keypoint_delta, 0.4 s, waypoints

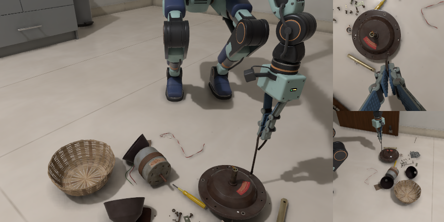R 273 425 579, -6 100 -2, -29 0 96, 4. Camera 636, 0 53 85, 100 0 0

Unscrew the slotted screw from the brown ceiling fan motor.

R490501510518500508496500479
